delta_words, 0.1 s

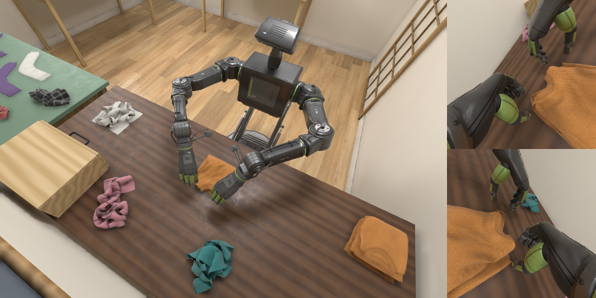R -94 812 399, 2 100 -6, 21 -6 -97, 40, tips 15 19 124, 21 75 125, 4 75 125, -12 75 122, -28 76 109. L 32 808 318, -6 100 -4, 87 7 50, 40, tips 15 -20 125, 21 -74 125, 4 -74 125, -13 -75 122, -27 -77 109. Base. Camera 886, 4 83 56, 100 -5 0

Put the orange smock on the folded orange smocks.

R left 3 up 15 away 1 tipnear 1 ccw 3 open 1t500499500i500500500m500500500r500500500l500500500 L right 3 up 15 near 1 tipnear 1 ccw 4 tipleft 1 close 1t500500500i500500500m500500500r500500500l500500500 B500500500
